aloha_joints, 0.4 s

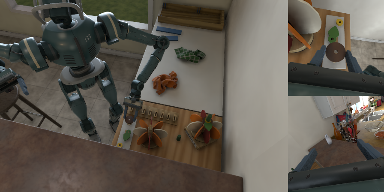R joints 50 127 -24 143 50 -25 -91, 399 -333 1367, 99 7 -9, 6 -99 -15, 110. L joints 56 55 -94 115 -145 28 31, 429 109 876, 44 -55 -71, -78 -62 0, 54. Torso joints 470. Base. Camera 1001 -129 1967, -50 30 -81, 52 85 0
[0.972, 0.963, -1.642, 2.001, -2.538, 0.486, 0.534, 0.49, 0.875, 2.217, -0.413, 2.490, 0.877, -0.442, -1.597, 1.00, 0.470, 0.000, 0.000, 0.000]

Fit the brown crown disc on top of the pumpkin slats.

[1.102, 0.997, -1.520, 2.137, -2.470, 0.757, 0.728, 0.40, 0.875, 2.216, -0.415, 2.491, 0.876, -0.443, -1.597, 1.00, 0.470, 0.000, 0.000, 0.000]
